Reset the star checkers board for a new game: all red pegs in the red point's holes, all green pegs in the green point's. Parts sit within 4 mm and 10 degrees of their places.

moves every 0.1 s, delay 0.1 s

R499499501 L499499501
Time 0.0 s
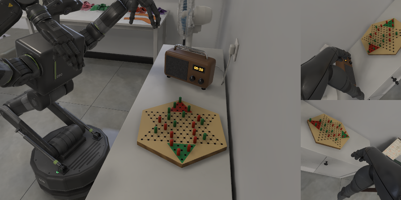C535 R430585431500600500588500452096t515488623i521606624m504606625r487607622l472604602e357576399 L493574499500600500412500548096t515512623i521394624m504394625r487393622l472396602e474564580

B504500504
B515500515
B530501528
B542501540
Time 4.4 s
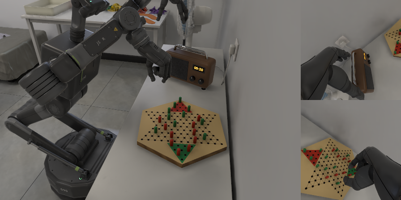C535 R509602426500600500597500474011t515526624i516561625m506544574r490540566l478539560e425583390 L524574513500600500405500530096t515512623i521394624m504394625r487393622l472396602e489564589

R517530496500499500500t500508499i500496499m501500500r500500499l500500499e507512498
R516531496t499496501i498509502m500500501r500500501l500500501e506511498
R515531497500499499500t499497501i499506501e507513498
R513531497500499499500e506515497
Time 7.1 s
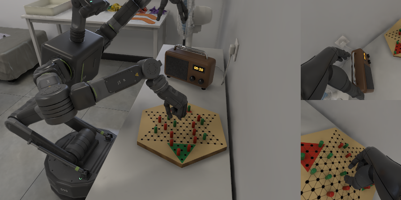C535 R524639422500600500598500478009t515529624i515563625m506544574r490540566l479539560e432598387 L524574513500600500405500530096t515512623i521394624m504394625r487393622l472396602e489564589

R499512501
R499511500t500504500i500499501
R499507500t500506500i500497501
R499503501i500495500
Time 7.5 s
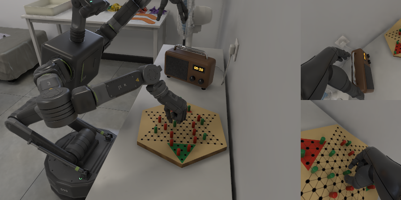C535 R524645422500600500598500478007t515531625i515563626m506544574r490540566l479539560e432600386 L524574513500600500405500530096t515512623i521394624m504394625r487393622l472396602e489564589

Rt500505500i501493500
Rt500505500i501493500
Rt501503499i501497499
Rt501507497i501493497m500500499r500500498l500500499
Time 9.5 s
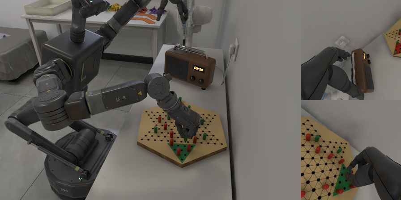C535 R531640396500600500598500478000t515536624i516558625m506545563r490542556l478541551e430602385 L524574513500600500405500530096t515512623i521394624m504394625r487393622l472396602e489564589

hold
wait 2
R499499501
R498500502
R498501502
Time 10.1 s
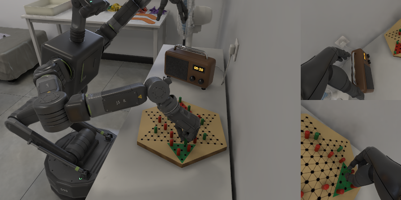C535 R531642395500600500598500478000t515536624i516558625m506545563r490542556l478542551e430603385 L524574513500600500405500530096t515512623i521394624m504394625r487393622l472396602e489564589

R498502502
R499502501
hold
hold
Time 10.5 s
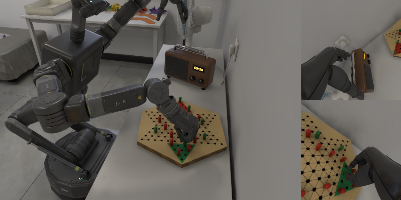C535 R530643396500600500598500478000t515536624i516558625m506545563r490542556l478542551e429604384 L524574513500600500405500530096t515512623i521394624m504394625r487393622l472396602e489564589

hold
R499502501t503511496r500501500
R499505501t502509497i501492497
R500505501t500503499i500497499r500500499
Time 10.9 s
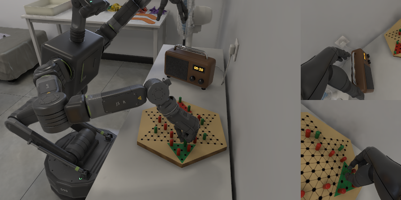C535 R530644396500600500598500478000t515536624i516558625m506545563r490542556l478542551e429604384 L524574513500600500405500530096t515512623i521394624m504394625r487393622l472396602e489564589

R500502501t499500500i500501500r500499500
Rt499499500i500501500
Rt500498500i500501500
Rt500497500i500502500
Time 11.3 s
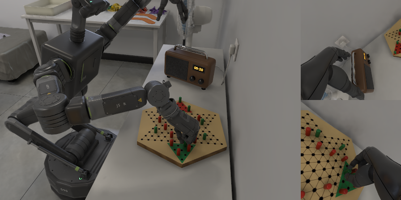C535 R531645396500600500598500478003t515535624i516560626m506545563r490542556l478542551e429605384 L524574513500600500405500530096t515512623i521394624m504394625r487393622l472396602e489564589

R499498501t501496500i500503500
R499494501t500497500m500500502r500500502l500499501
R499489500i499502500m500498504r500500504l500500503e502493502
R500484499m500499508r500499503l500499503
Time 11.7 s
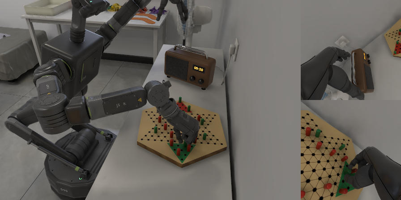C535 R530645396500600500598500478008t515531624i516562626m506545563r490542557l478541551e429604384 L524574513500600500405500530096t515512623i521394624m504394625r487393622l472396602e489564589

R501482497m500500504r500499506l501498505
R503486494m500500502l501499504
R504492491m500500502r500499504
R504498491r500500502l500500502
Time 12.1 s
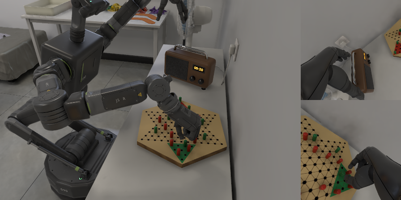C535 R531639394500600500598500478008t515531624i515564626m506544569r490541563l478539557e430602385 L524574513500600500405500530096t515512623i521394624m504394625r487393622l472396602e489564589

R503500493m500500502r500500502
R502502495m500500502
R501502498m500500502l501500501
Rm500500502
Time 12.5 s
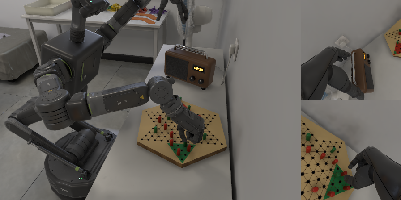C535 R533639390500600500598500478008t515531624i515564626m507544572r490540566l478539559e431602386 L524574513500600500405500530096t515512623i521394624m504394625r487393622l472396602e489564589

hold
hold
R499503500
R499508500
R499511501
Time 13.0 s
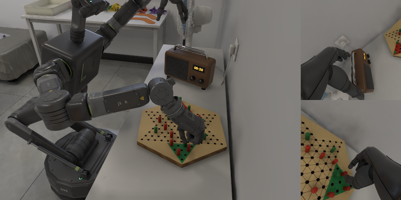C535 R533640390500600500598500478008t515531624i515564626m507544574r490540566l479539559e431603386 L524574513500600500405500530096t515512623i521394624m504394625r487393622l472396602e489564589

R500510501t500502500i500496500
R499507501t500504500i500494500
R499503501t500504500i500494500
Rt500504500i501494500
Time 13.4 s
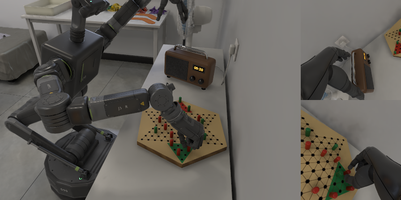C535 R533645390500600500598500478005t515532624i515560626m507544574r490540566l479539559e431605385 L524574513500600500405500530096t515512623i521394624m504394625r487393622l472396602e489564589

Rt500502500i500498499
Rt501503499i501494498
R499498501t501508497i502491496m500500498r500500497l500500498
R499496501t501511496i502488496m500500497
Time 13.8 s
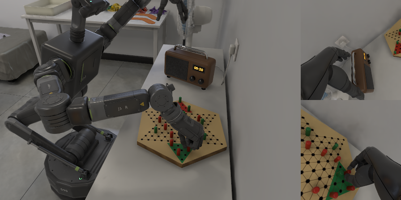C535 R533645390500600500598500478002t515534624i516557626m507544574r490540566l479539559e431605385 L524574513500600500405500530096t515512623i521394624m504394625r487393622l472396602e489564589

R499493501i502489496m500500497r500500497l501500497
R499489501m500500497r500500497
R499486501m500500497r500500497l501501498
R500481501m500500497r500500497l500500498
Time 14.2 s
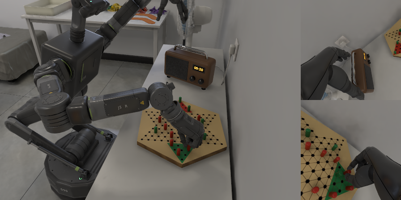C535 R533643390500600500598500478000t515535624i516556625m507544570r490540562l479539556e431604385 L524574513500600500405500530096t515512623i521394624m504394625r487393622l472396602e489564589

R500478503
R499479509t502510497m500500497r500501497l500500498e503489504
R498482517500499500500e503488504
R497489530500498500500m500500497r500501498l500501498
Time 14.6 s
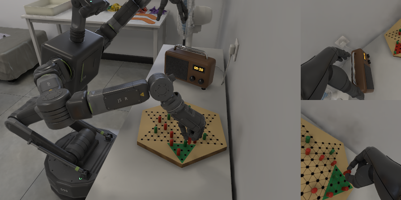C535 R533635391500600500598500478000t515535624i517556625m507544567r490540559l479540554e432601386 L524574513500600500405500530096t515512623i521394624m504394625r487393622l472396602e489564589

R497495542500498500500
R498497549500497500500m500501498r500501498l500501499
R498498552500497500500
R497499552500497500500e512492509
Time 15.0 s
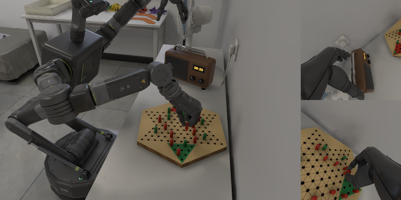C535 R532633407500600500598500481001t515535624i517556625m507544564r490541557l478541552e434598388 L524574513500600500405500530096t515512623i521394624m504394625r487393622l472396602e489564589

R497499552500497500500r499501499l500501499
R497498551500497500500
R497499552500497501500
R497499551500497501500
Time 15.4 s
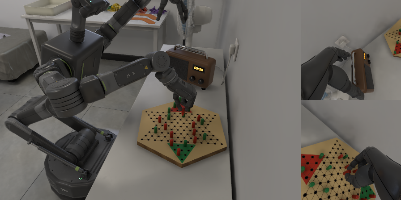C535 R532633429500600500599500485001t515535624i517556625m507545563r490543556l478542551e439595392 L524574513500600500405500530096t515512623i521394624m504394625r487393622l472396602e489564589

R497499551500497500500e519490518
R496499547
R497499542500498500500
R498503529
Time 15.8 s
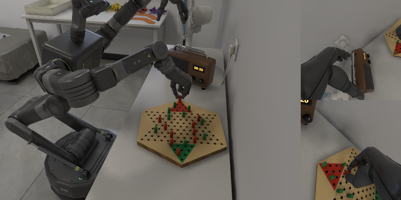C535 R531633450500600500599500489001t515535624i517556625m507545563r490543556l478542551e447591399 L524574513500600500405500530096t515512623i521394624m504394625r487393622l472396602e489564589

R498509517501499500500
R498515506
R499518502
R500515500
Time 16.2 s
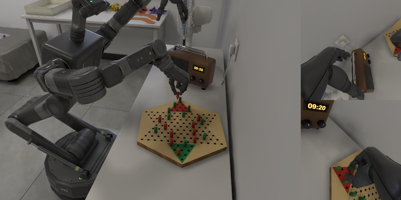C535 R530637458500600500600500490001t515535624i517556625m507545563r490543556l478542551e451592402 L524574514500600500405500530096t515512623i521394624m504394625r487393622l472396602e489564589

R499510500
R499505500
hold
R499499500
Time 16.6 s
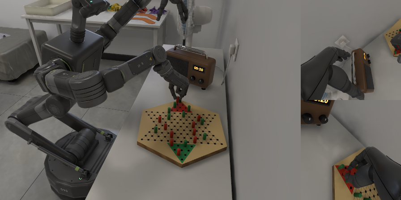C535 R531642458500600500600500490001t515535624i517556625m507545563r490543556l478542551e452595402 L524574513500600500405500530096t515512623i521394624m504394625r487393622l472396602e489564589

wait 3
R499499499
hold
Rt503511497i501490497
hold
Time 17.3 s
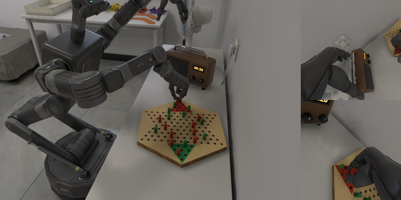C535 R531642458500600500600500491001t515535624i517556625m507545563r490543556l478542551e452595402 L524574513500600500405500530096t515512623i521394624m504394625r487393622l472396602e489564589

hold
hold
R499499500t500509497i502488496
R500500499
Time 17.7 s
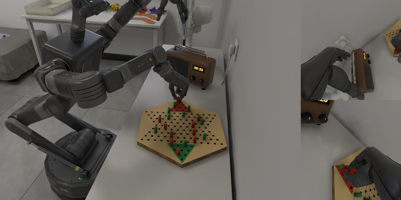C535 R531642458500600500600500491001t517536624i516557626m507545563r490543556l478542551e452595402 L524574513500600500405500530096t515512623i521394624m504394625r487393622l472396602e489564589

R500502499
R499503500
R499502500
R499500500
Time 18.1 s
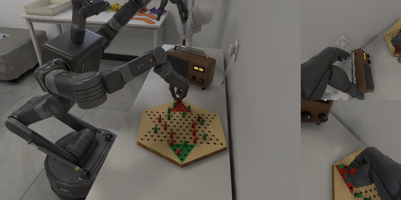C535 R531643458500600500600500491001t516535624i516557626m507545563r490543556l478542551e452596401 L524574513500600500405500530096t515512623i521394624m504394625r487393622l472396602e489564589

hold
hold
R499502500e500500500
R499505500t500507498i501491497e501500501
R499504500t500502499i500497499
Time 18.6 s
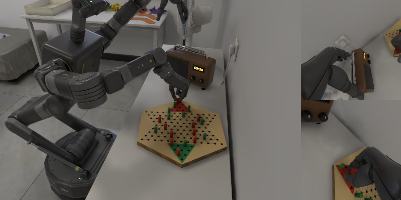C535 R531644458500600500600500491001t516535624i516557626m507545563r490543556l478542551e452596401 L524574513500600500405500530096t515512623i521394624m504394625r487393622l472396602e489564589

R499502500t500499500i500501500
Rt500499500
Rt500499500i500502500
Rt500498500i499502500
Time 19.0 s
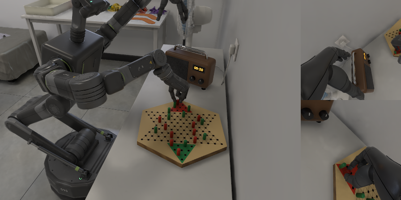C535 R531645458500600500600500491003t516533624i516558626m507545563r490543556l478542551e452596401 L524574513500600500405500530096t515512623i521394624m504394625r487393622l472396602e489564589

R499498500t500496500i499504500
R499494500t500497500i499505500m500500502r500499502l500499501
R499489500t500499500m500498504r500499504l501498503
R498485499t499500500m500499504r500498507l501498506
